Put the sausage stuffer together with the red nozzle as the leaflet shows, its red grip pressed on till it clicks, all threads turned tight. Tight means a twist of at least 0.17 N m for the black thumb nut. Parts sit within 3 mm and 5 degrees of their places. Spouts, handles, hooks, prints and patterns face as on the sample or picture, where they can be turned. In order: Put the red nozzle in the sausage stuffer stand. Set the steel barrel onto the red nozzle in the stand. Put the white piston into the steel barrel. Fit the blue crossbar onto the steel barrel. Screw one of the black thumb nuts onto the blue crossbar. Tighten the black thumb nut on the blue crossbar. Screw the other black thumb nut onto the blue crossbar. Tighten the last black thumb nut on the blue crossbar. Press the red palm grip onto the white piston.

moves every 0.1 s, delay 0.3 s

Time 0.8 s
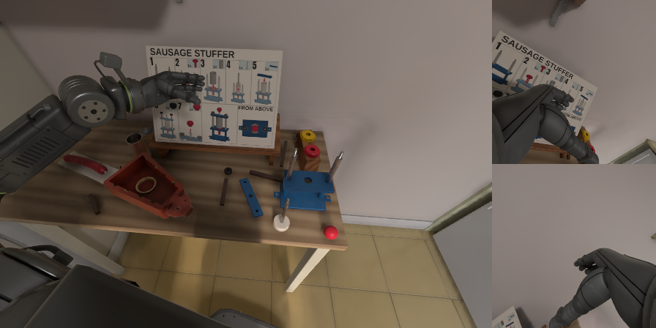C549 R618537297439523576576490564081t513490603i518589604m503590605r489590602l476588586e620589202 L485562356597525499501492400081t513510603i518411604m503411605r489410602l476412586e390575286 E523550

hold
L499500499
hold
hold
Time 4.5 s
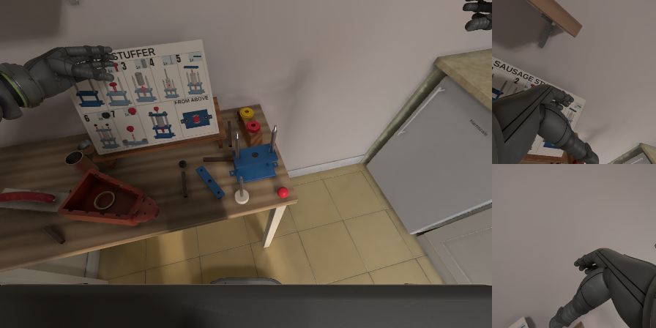C557 R583533338415523547546491588081t513490603i518589604m503590605r489590602l476588586e622587252 L437558341590525536539492408081t513510603i518411604m503411605r489410602l476412586e377573240 E500557

R500472499e500473500 L500472499e500472500
R500473498e500473500 L500472499e500472500
R500473498e499474500 L500473499e500473500
R500472498e500473500 L500472498e500472500
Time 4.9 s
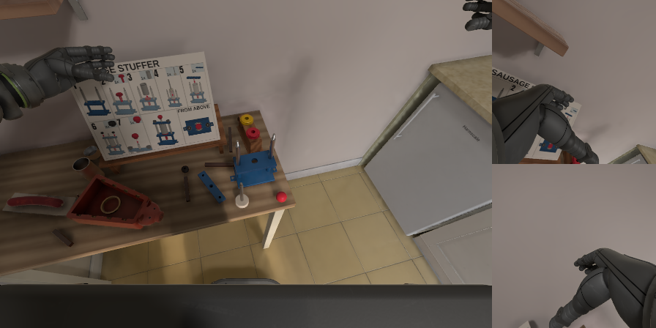C557 R583533338415523547546490588081t513490603i518589604m503590605r489590602l476588586e622587252 L437558341590525536539492408081t513510603i518411604m503411605r489410602l476412586e377573240 E500557

R500473499e500473500 L500473498e500473500
R500473499e500473500 L500473498e500473500
R500474499e500474500 L500474499e500473500
R500476498e498476499 L500476499e500475499
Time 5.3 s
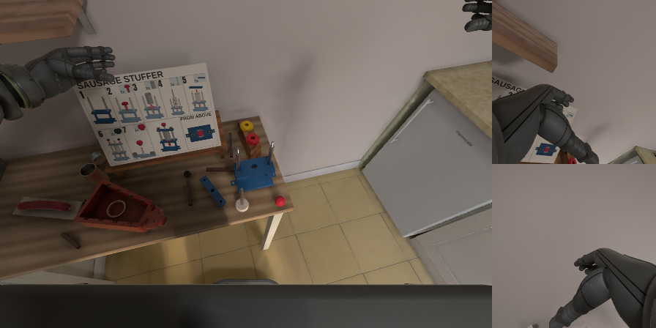C557 R583533338414523547546491588081t513490603i518589604m503590605r489590602l476588586e622587252 L437558341590525536539492408081t513510603i518411604m503411605r489410602l476412586e377573240 E500557

R500481498e497481498 L499481499e501479499
R500488498 Le501486499
hold
L500498498
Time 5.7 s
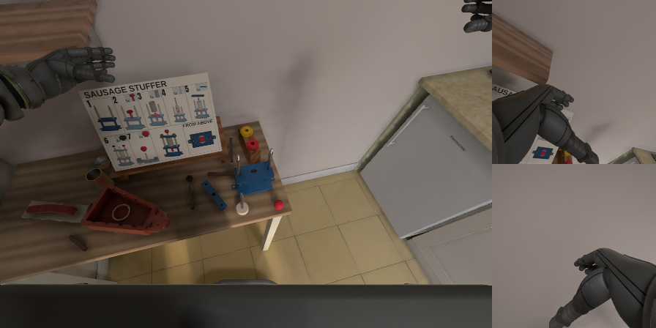C557 R583534338414523547546491588081t513490603i518589604m503590605r489590602l476588586e622587251 L438559341590525536539492408081t513510603i518411604m503411605r489410602l476412586e377573240 E500557

hold
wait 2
R499499499
R495499499499498505500
R485501501497493516500e496505503
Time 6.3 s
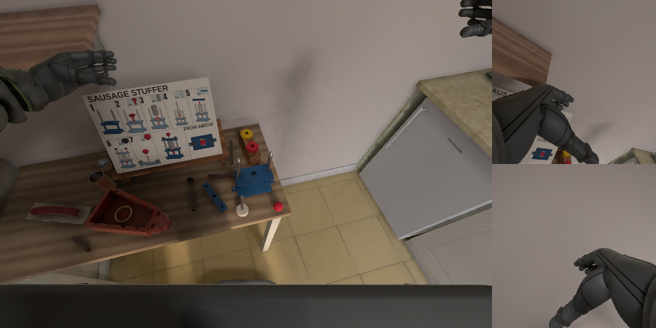C557 R583535338414523547546491588081t513490603i518589604m503590605r489590602l476588586e621587251 L437560341590525536539492408081t513510603i518411604m503411605r489410602l476412586e377573239 E500557

R471502503493486533500e492512505 L500499499
R459501506487479553500e487518507
R452500508478472573500e481525510
R453499512467466591500e474530513
R458505520455461606500e468534515
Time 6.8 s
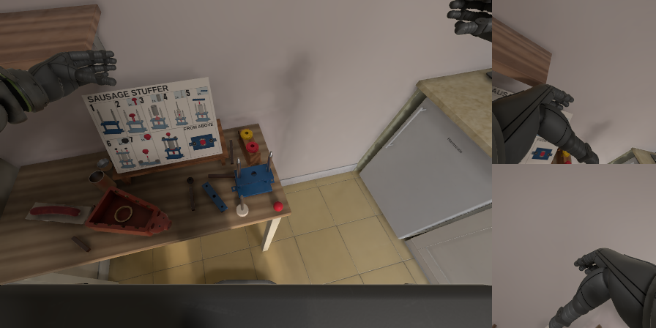C557 R578535339409511540541500591081t513490603i518589604m503590605r489590602l476588586e620589252 L437560341590525536539492408081t513510603i518411604m503411605r489410602l476412586e377573239 E500557

R465518532442457616500e462536516
R466541545429453622500e457536516
R458569553420452623500e454535516
R439598552413453619500
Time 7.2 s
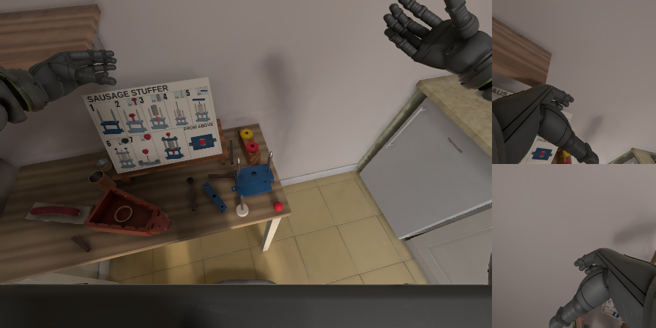C557 R563533341425437518484545588081t513490603i518589604m503590605r489590602l476588586e613598255 L437560341590525536539492408081t513510603i518411604m503411605r489410602l476412586e377573239 E500557

R416619540409456610500
R395627518409461598500e456521512
R384621492413468583500e460516510
R386606471420474566500e465512509
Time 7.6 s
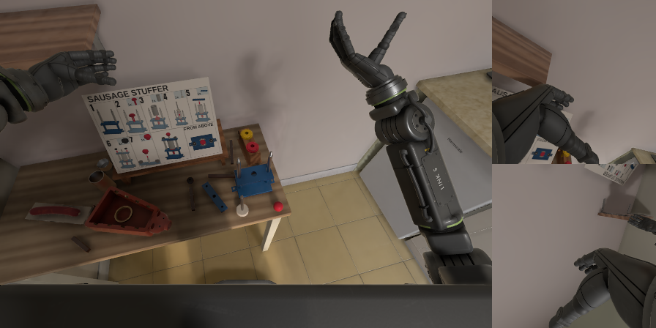C557 R554550359514432572402503522081t513490603i518589604m503590605r489590602l476588586e598610260 L437560341590525536539492408081t513510603i518411604m503411605r489410602l476412586e377573239 E500557

R401584459432480549500e472508508
R424560459447486534500e480505507
R452536468465491520500
R475518481
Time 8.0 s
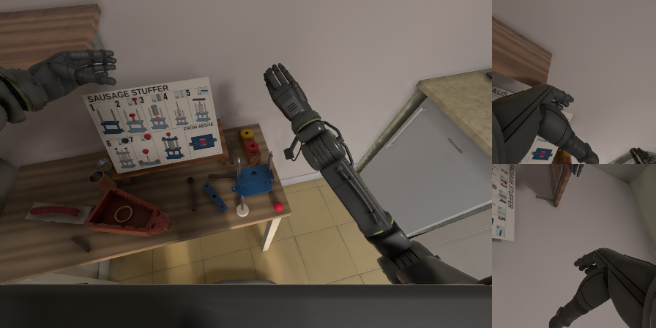C557 R519593362495536593433429524081t513490603i518589604m503590605r489590602l476588586e583617262 L438560341590525536539492408081t513510603i518411604m503411605r489410602l476412586e378573239 E500557

hold
hold
hold
hold
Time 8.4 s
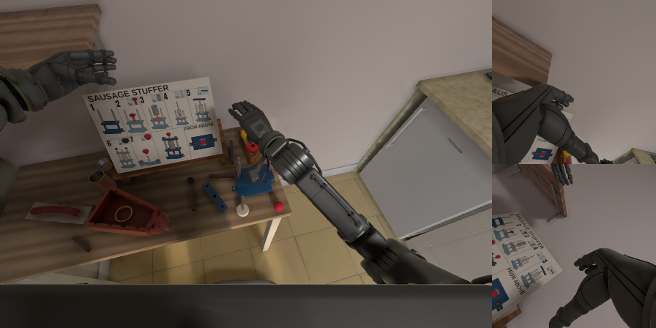C557 R498610350469570565450430551081t513490603i518589604m503590605r489590602l476588586e578618264 L438560341590525536539492408081t513510603i518411604m503411605r489410602l476412586e378573239 E500557

hold
hold
R502499498
R503498498
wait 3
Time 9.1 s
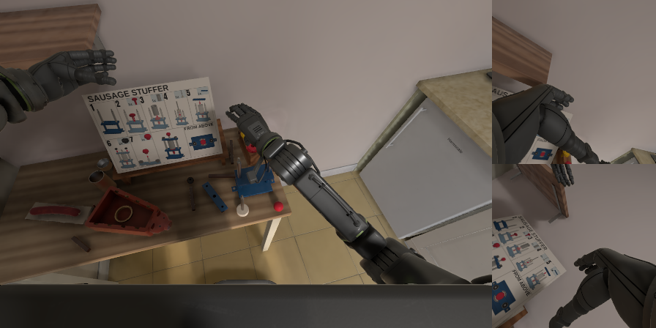C557 R497610350468571563450431552081t513490603i518589604m503590605r489590602l476588586e577618264 L438560341590525536539492408081t513510603i518411604m503411605r489410602l476412586e378573239 E500557

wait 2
Li501500500r500509501l500502501
Lm501500500r500536496l502520506
Li502500500m502500500r502554473l505545497
Lr502544457l506551473
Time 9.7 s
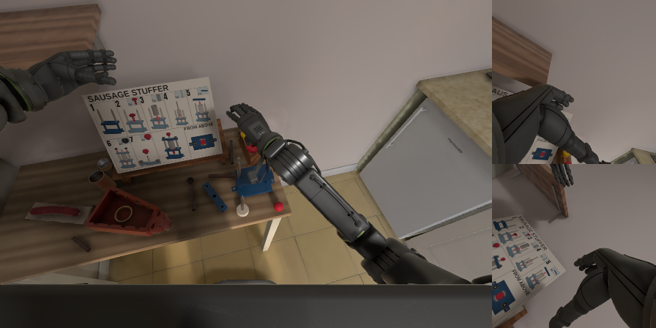C557 R497610349468571563450431552081t513490603i518589604m503590605r489590602l476588586e578618264 L438560341590525536539492408081t513510603i518411604m503411605r489410602l476412586e378573239 E500557

Lr502520462l503532461
Ll502510471
hold
Lr500499496l501500495
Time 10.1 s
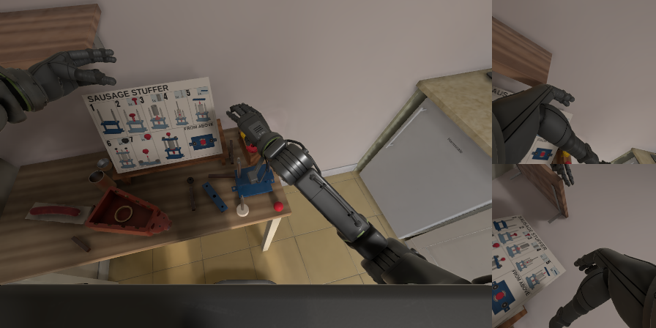C557 R497610349468571563450431552081t513490603i518589604m503590605r489590602l476588586e578618264 L438560341590525536539492408081t513510603i520411604m505411605r491467569l482465573e378573239 E500557

Lr500500498l500500498
Ri501500500r500491501l500498501 Lr500500498l500500498
Rm501500500r500464495l502480506 Lr500500499l500500499
Ri502500500m502500500r502446473l505455497
Rr502457456l506449473 Ll500500499
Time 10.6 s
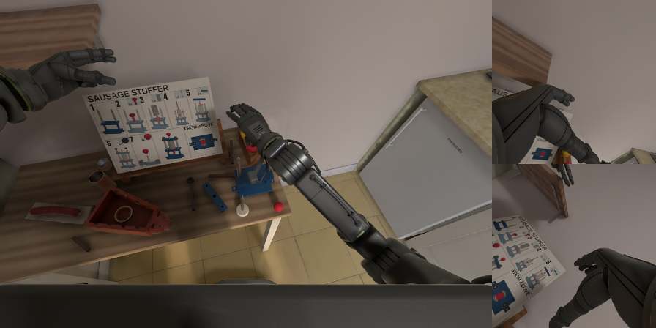C557 R497610349468571563450431552081t513490603i518589604m503590605r489590602l476588586e578618264 L438560341590525536539492408081t513511603i520411604m505411605r492467557l482467552e378573239 E500557

Rl504467460
hold
Rl500500488
Rr500500498l500501497 Li500501500
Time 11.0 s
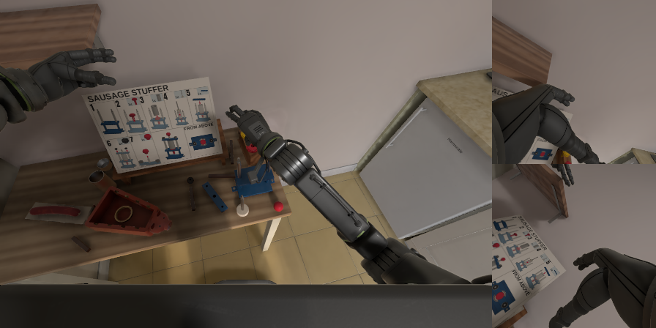C557 R497610349468571563450431552081t513490603i520589604m505590605r491534569l482535573e578618264 L438560341590525536539492408081t513511603i520411604m505411605r492467556l482467551e378573239 E500557

Rr500500498l500501498 L498504496500500502500t500495501i500505501m500505500
Rl500500498 L494512493499500504500i500505501
Rr500500498l500500499 L487525487498500508500t500495501m500505500
L480538481497500513500t500494501i500503500m500501500
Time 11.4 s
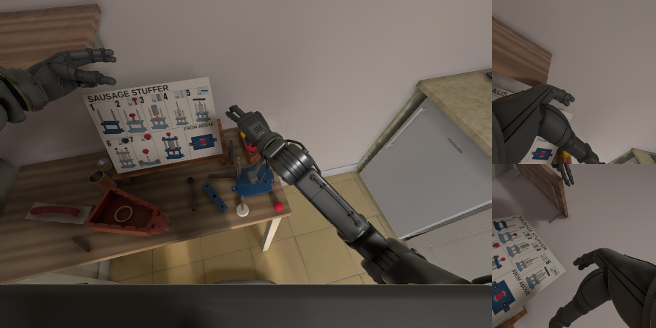C557 R497610349468571563450431552081t513489603i520589604m505590605r491533559l482533552e578618264 L438560341590525536539492408081t513510603i520412604m505411605r492467556l482467550e378573239 E500557

L475548477496501518500t500499500i500501500m500501500
Rr500501499 L471553475495501521500
L470555476495501523500i500499500
L470556478494501524500
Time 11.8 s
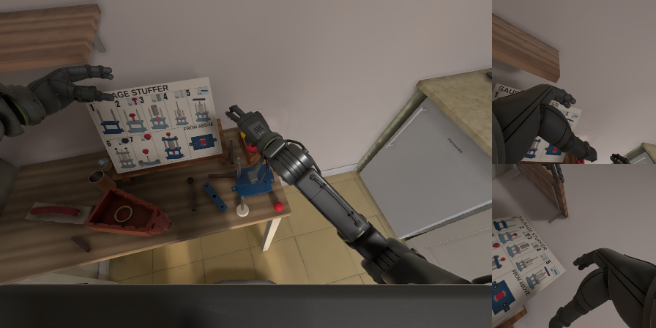C557 R497610349468571563450431552081t513489603i520589604m505590605r491533556l482533550e578618264 L433569337587534536540493409074t513503605i520418605m505416605r492467556l482467550e379578234 E500557

L471555481494502524500
L472554483493502525500e502497481
L473553484493502525500e500494485
L473552485493502525500e499493488
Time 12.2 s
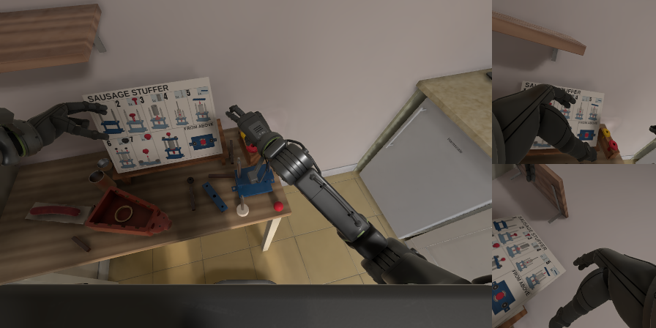C557 R497610350468571563450431552081t513489603i520589604m505590605r491534556l482533550e578618264 L422588330576557532540498408075t513504604i520417605m505416605r492467556l482467550e383583224 E500557

L473552486493502524500e499494491
L473551487493502524500e499495495
L474551488493502524500e499496498
L474551490493502524500e498497502
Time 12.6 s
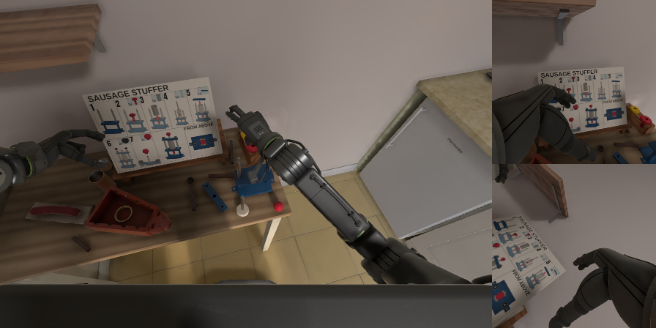C557 R497610350468571563450431552081t513489603i520589604m505590605r491534556l482533550e578618264 L412606325558578525538502408075t513504604i520417605m505416605r492467556l482467550e384583218 E500557

L473551493493502524500
L472551497493502524500
L470550504492503524500
L468550510492503524500
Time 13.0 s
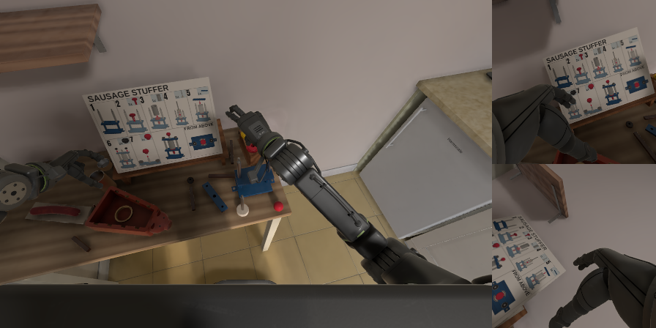C557 R497610350468571563450431552081t513489603i520589604m505590605r491534556l482533550e578618264 L402624321536592517535504407075t513504604i520417605m505416605r492467556l482467550e384581217 E500557

L466548518492503525500
L465547524492502524500
L464544531492502524500
L464542538492502523500
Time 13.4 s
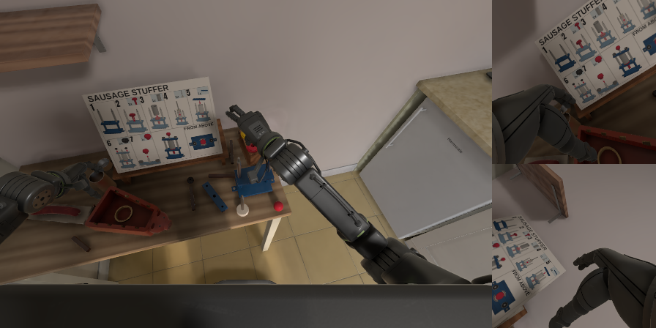C557 R497610350468571563450431552081t513489603i520589604m505590605r491534556l482533550e578618264 L391642322510599507531504405075t513504604i520417605m505416605r492467556l482467550e383582223 E500557

L465539543493502522500
L467535546493502521500
L472528543494502517500
L479521535495502513500
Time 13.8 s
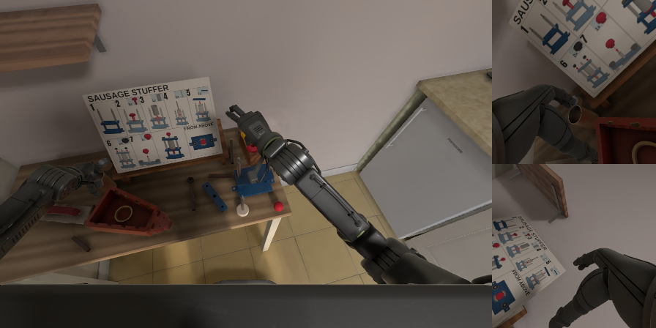C557 R497610350468571563450431552081t513489603i520589604m505590605r491534556l482533550e578618264 L378657332484599497528502404075t513504604i520417605m505416605r492467556l482467550e386590236 E500557

L488512524498501508500
L495505512499501505500
hold
hold
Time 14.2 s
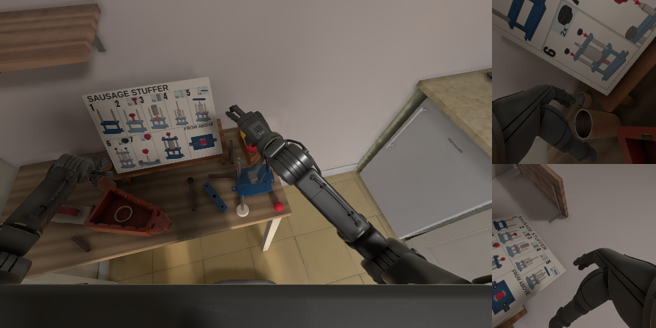C557 R497610349468571563450431552081t513489603i520589604m505590605r491534556l482533550e578618263 L367666345466594491526499403075t513504604i520417605m505416605r492467556l482467550e395599254 E500557

hold
hold
hold
hold
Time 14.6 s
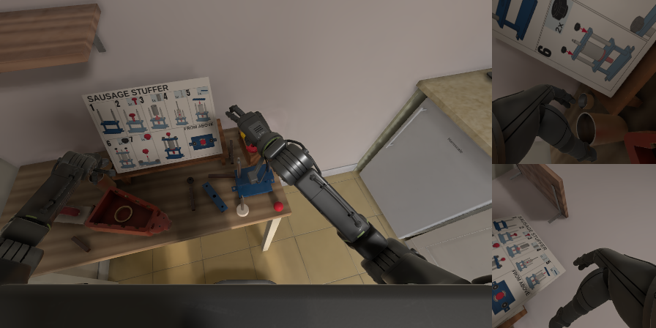C557 R497610349468571563450431552081t513489603i520589604m505590605r491534556l482533550e578618264 L366667347464593490525500403075t513504604i520417605m505416605r492467556l482467550e398600259 E500557

L502498498
hold
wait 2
L501499499t500499500i500501500
L499505499t500494500i500505500m500505500
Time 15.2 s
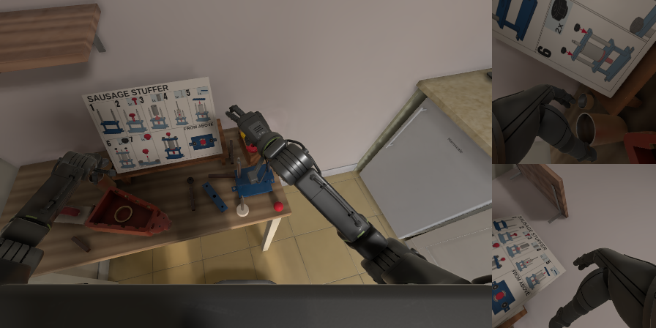C557 R497610349468571563450431552081t513489603i520589604m505590605r491534556l482533550e578618264 L366667347464593490525500403075t513504604i520417605m505416605r492467556l482467550e398600258 E500557

L496511498i500505500
L494518497t500495500i500505500m500505500
L493521497t500495500i500505500m500505500
L493519497t500495500i500505500m500505500
L495514498t500495500i500505500m500505500
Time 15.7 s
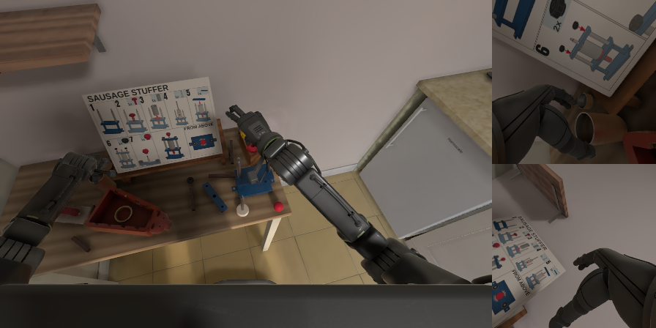C557 R497610349468571563450431552081t513489603i520589604m505590605r491534556l482533550e578618264 L366669347464593490525500403067t513500604i520421605m505420605r492467556l482467550e398600259 E500557

L497509498t500495500i500505500m500505500
Lt500495500i500505500m500505500
L500500499501500500500t499500500i500505500m500505500
L501499499i501500500m500505500
